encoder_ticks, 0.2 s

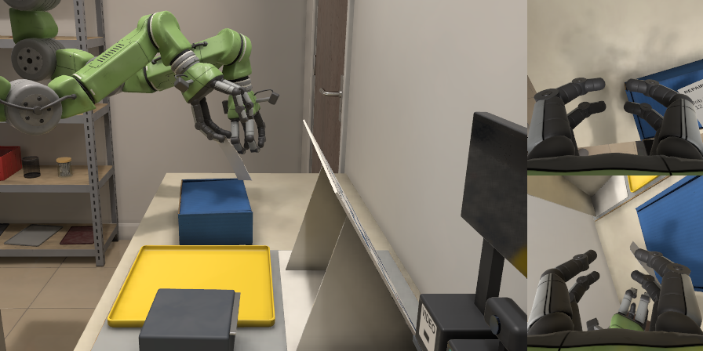R joints -36 -14 69 68 5 -116 -97, 560 -18 234, 63 -22 -75, -70 25 -67, 52, tips 19 -33 146, 18 35 147, -18 33 147, -18 -33 147. L joints -8 2 65 43 39 -121 124, 602 136 138, 20 2 -98, -25 -97 -7, 26, tips 18 21 131, 18 -21 131, -18 -20 130, -18 21 131. Torso joints 734. Base. Camera 582 -1134 456, 4 96 -29, 100 -3 1
1636,1892,2829,2817,2108,730,943,52,19,-33,146,18,35,147,-18,33,147,-18,-33,147,1956,2068,2782,2540,2492,668,3460,26,18,21,131,18,-21,131,-18,-20,130,-18,21,131,734,0,0,2048

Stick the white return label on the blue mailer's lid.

1641,1861,2831,2841,2107,743,989,52,19,-32,146,18,35,147,-18,32,147,-18,-33,147,1956,2068,2783,2540,2492,667,3460,26,18,21,131,18,-21,131,-18,-21,131,-18,21,131,734,0,0,2048
